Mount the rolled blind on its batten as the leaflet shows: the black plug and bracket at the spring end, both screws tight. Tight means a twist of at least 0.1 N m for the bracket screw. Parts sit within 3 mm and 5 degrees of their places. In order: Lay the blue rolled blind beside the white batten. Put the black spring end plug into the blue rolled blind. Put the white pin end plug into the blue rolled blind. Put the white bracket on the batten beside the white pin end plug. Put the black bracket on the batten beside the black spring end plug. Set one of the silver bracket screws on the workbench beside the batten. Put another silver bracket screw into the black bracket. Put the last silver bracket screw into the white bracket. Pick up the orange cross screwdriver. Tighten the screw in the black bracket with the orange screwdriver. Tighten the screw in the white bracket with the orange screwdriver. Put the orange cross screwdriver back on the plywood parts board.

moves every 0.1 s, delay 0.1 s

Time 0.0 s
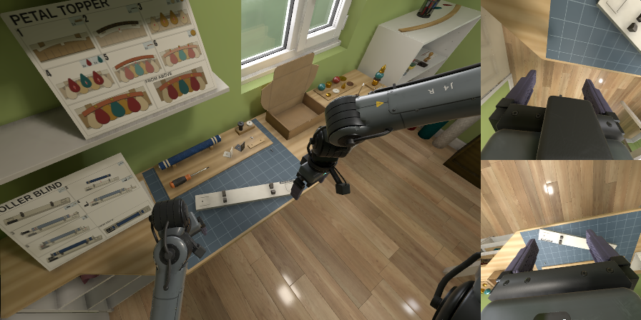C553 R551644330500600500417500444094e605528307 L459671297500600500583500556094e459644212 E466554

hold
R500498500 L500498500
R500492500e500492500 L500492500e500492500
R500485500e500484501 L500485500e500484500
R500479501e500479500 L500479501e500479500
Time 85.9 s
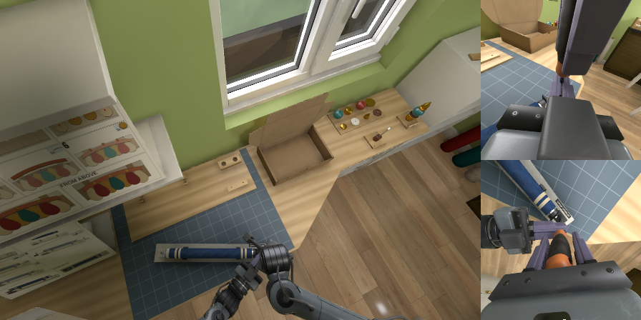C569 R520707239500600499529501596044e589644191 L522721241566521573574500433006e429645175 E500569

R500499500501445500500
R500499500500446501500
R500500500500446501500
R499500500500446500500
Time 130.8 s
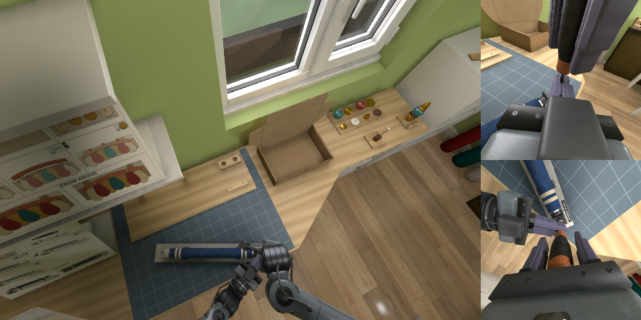C569 R520709239500600500522500598054e587644190 L521723241566520573574501433005e430645176 E500569

hold
hold
hold
R500500499500499500500
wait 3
R500501500500481500486
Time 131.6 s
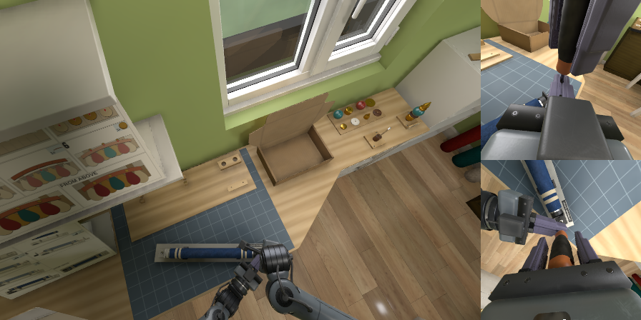C569 R520709239500600500521500598054e587644190 L521723241565520573574501433005e430645176 E500569

R501502500500461500500
R501501499500455500500
R500500500500459500500
R500500500500475500500
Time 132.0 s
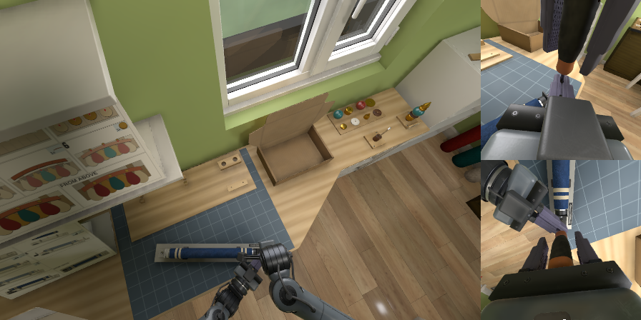C569 R520709239500600500474500597054e588643187 L521723241565520573574501433005e430645176 E500569

R500500500500492500500
hold
R500500500500500500488
hold
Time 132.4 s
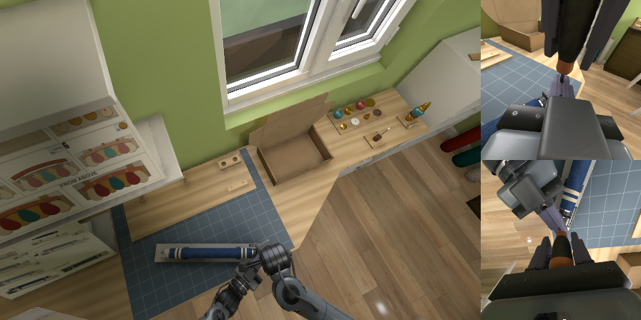C569 R520709239500600500453500588040e588643186 L521723241565520573574501433005e430645176 E500569

hold
hold
R500500500500508500500
R500500500500516500500
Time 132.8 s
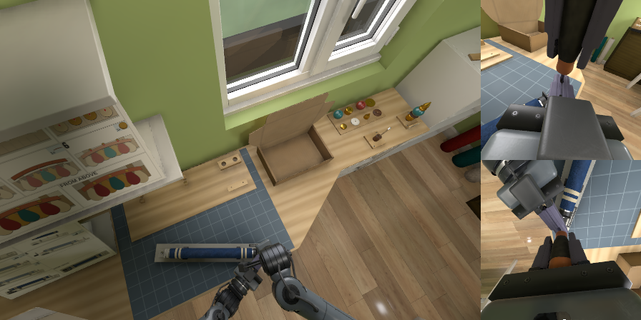C569 R520709239500600500454500589031e588643186 L521723241565520573574501433005e431645176 E500569

R500500500500518500500 L499500500500500500509
R500500500500518500500
R500501500500518500500
R500501500500518500500 L500500501499500500490
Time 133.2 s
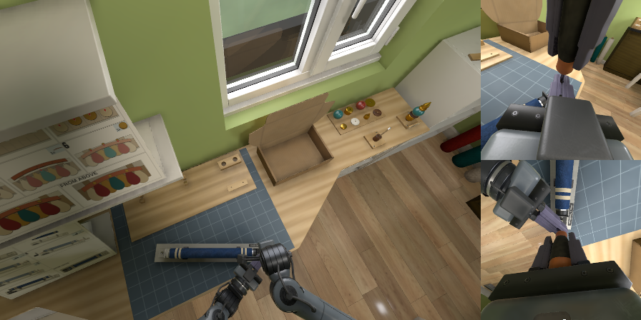C569 R520709239500600500480500598031e588643188 L521723241566520573574501433005e430645176 E500569

R500501500500518500500 L500500501500500500509
R500501500500518500500
R500501500500518500500
R500501500501517500500
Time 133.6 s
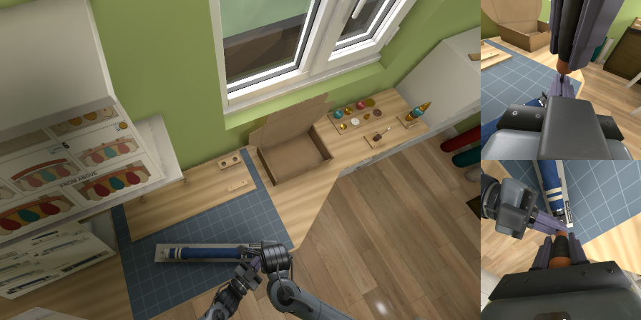C569 R520709239500600500512501599031e587644189 L521723241566520572574501433006e430645176 E500569

R500501500501511500500
hold
hold
R500501500500500500500
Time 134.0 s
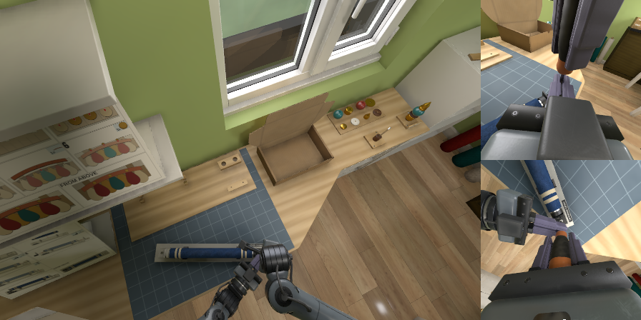C569 R520709239500600500521500598031e586644190 L521723241566520572574501433006e430645176 E500569

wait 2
R500502500500510500500
R500502500500520500500
R500502500500523500500
R500502500501524500500
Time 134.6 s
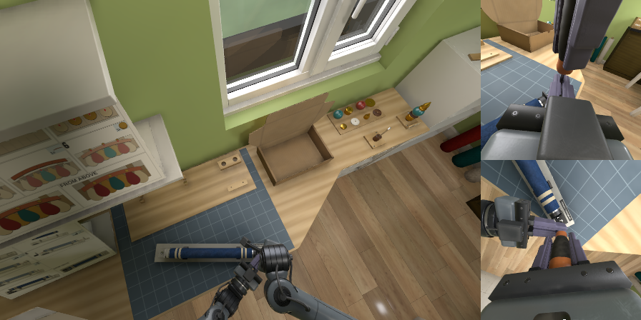C569 R520709239500600500535501594031e586645191 L521723241566520572574501433006e430645176 E500569

R500502500501525500500
R501502500500525500500
R501502500500525500500e499500500
R501502499500524499500e501499500
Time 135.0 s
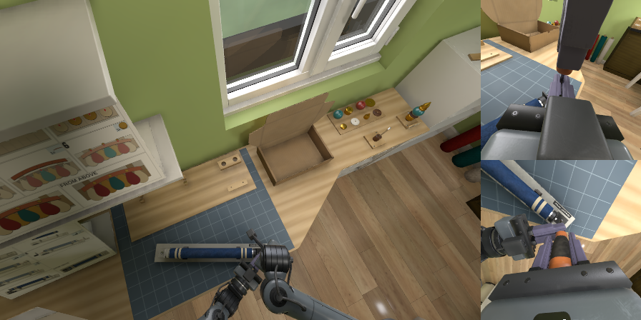C569 R520709239499600500569501572031e584646192 L521723241566520572574501433006e430645176 E500569

R501502499500516499500
hold
hold
R500500500500500500500
